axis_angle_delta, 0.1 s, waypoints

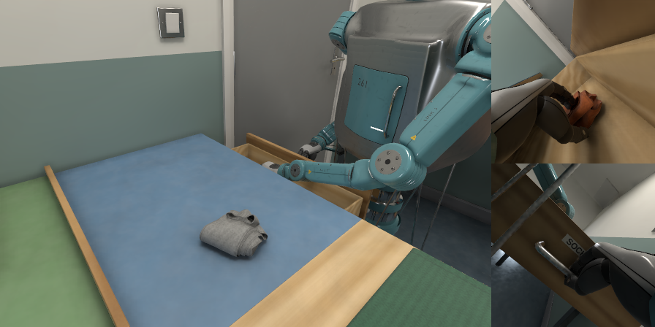R 219 -205 684, 54 21 -82, 77 29 57, 0, tips 16 42 122, 21 52 124, 5 50 124. L 365 -196 661, 13 -37 -92, -36 85 -39, 53, tips 15 -14 124, 21 -82 125, 4 -82 125. Base. Camera 742 604 1216, -31 -83 -47, -94 34 2

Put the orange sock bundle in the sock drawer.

right position: -0.1 -0.1 0.4; rotation: 0.31 -0.89 0.32 0.1; thumb: 0.4 2.8 -1.5; index: -0.2 -2.2 -1.2; middle: 0.0 -0.6 -0.4
left position: 0.1 0.2 0.4; rotation: 0.46 0.75 0.49 0.5; gripper: 5.1; thumb: 0.0 0.0 0.1; index: 0.0 0.1 0.0; middle: 0.0 0.3 0.0
base: 0.0 0.0 0.0
